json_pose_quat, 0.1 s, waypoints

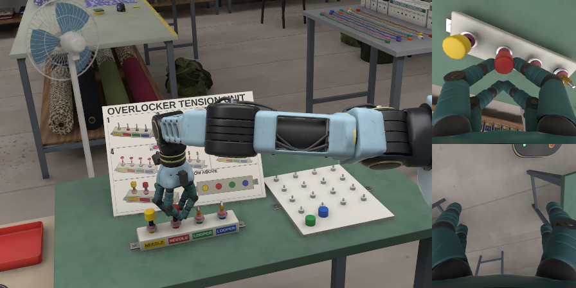R 361 -306 279, 0 0 -100, 0 100 0, 112, tips 19 -66 131, 19 66 131, -19 66 131, -19 -66 131. L 280 648 89, 0 0 -100, 60 -80 0, 17, tips 20 17 130, 19 -17 131, -19 -6 130, -19 4 130. Base. Camera -801 492 770, 90 5 -42, 3 -100 -5
{"right": {"position": [0.361, -0.306, 0.279], "rotation": [0.001, 0.000, -1.000, 0.000], "gripper": 0.112, "thumb": [0.019, -0.066, 0.131], "index": [0.019, 0.066, 0.131], "middle": [-0.019, 0.066, 0.131], "ring": [-0.019, -0.066, 0.131]}, "left": {"position": [0.280, 0.648, 0.089], "rotation": [0.001, 0.948, 0.318, -0.002], "gripper": 0.017, "thumb": [0.020, 0.017, 0.130], "index": [0.019, -0.017, 0.131], "middle": [-0.019, -0.006, 0.130], "ring": [-0.019, 0.004, 0.130]}, "base": [0.000, 0.000, 0.000]}

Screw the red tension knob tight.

{"right": {"position": [0.361, -0.307, 0.279], "rotation": [0.000, 0.000, -1.000, -0.001]}, "left": {"position": [0.280, 0.648, 0.090], "rotation": [0.001, 0.957, 0.290, -0.001], "gripper": 0.002, "thumb": [0.019, -0.005, 0.120], "index": [0.020, 0.017, 0.112], "middle": [-0.019, 0.024, 0.109], "ring": [-0.019, -0.026, 0.108]}}
